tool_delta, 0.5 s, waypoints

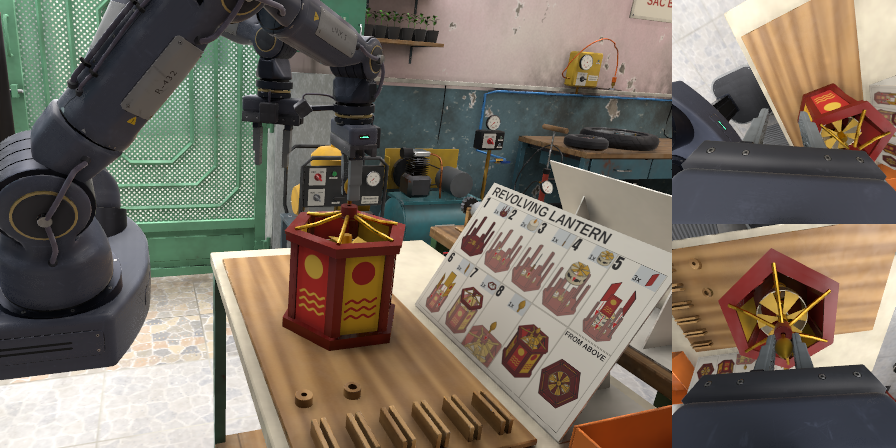R 41 225 885, 4 100 5, -30 -3 95, 23. L -113 206 1014, 0 100 -1, 99 0 -14, 44. Base. Camera 1251, 2 31 95, 100 -7 0

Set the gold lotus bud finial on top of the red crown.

R502499523500500500477 L500499500500500500500 B500500500
